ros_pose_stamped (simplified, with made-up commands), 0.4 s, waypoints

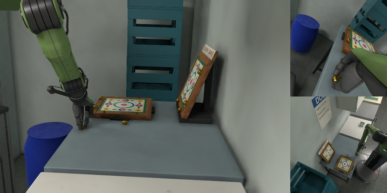R 123 -302 857, 0 0 -100, 99 13 -1, 15, tips 15 31 125, 24 60 126, 6 61 126, -10 40 65. Base. Camera -822 -852 1283, 92 29 -27, 31 -95 3
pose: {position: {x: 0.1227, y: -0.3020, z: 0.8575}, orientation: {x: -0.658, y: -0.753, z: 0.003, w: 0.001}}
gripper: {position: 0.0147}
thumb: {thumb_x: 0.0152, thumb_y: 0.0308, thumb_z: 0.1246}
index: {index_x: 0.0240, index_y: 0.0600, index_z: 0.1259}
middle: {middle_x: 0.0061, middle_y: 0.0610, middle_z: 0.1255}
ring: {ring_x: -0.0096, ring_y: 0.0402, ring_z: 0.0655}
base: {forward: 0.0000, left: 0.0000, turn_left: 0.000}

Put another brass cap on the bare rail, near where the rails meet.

pose: {position: {x: 0.1233, y: -0.3016, z: 0.8624}, orientation: {x: -0.658, y: -0.753, z: 0.001, w: 0.005}}
gripper: {position: 0.0000}
thumb: {thumb_x: 0.0159, thumb_y: 0.0407, thumb_z: 0.1217}
index: {index_x: 0.0228, index_y: 0.0540, index_z: 0.1239}
middle: {middle_x: 0.0061, middle_y: 0.0575, middle_z: 0.1234}
ring: {ring_x: -0.0096, ring_y: 0.0402, ring_z: 0.0602}
